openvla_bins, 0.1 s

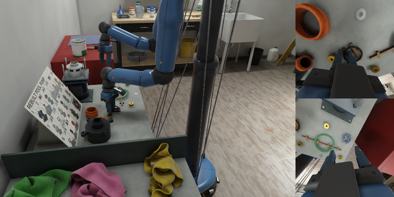R -278 -233 1447, -9 86 50, -69 -41 59, 63. L -213 63 1282, -1 86 51, 57 -41 71, 20. Base. Camera 724, 1 -86 -50

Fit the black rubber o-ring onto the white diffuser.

128 128 128 128 128 128 171 128 128 128 128 128 128 0 128 128 128
